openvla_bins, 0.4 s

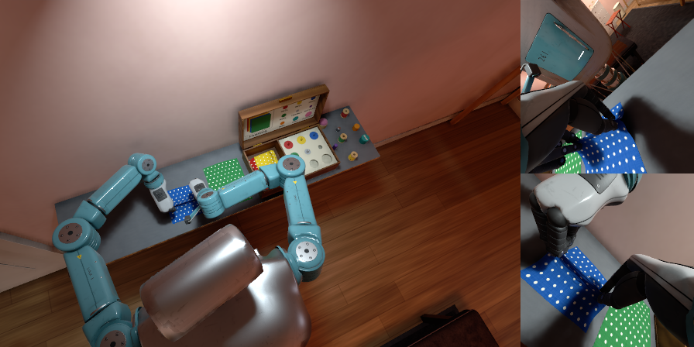R -231 85 1128, -10 37 92, -45 -84 29, 0, tips 12 37 125, 17 49 125, 6 45 63. L -333 126 1102, 2 34 94, -51 -80 30, 0, tips 13 -36 125, 17 -49 125, 7 -45 63. Base. Camera 1136, 9 -38 -92

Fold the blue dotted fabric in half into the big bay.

129 121 112 128 128 128 0 128 128 128 128 128 128 128 128 128 130 121 112 128 128 128 0 128 128 128 128 128 128 128 128 129 128 128 128
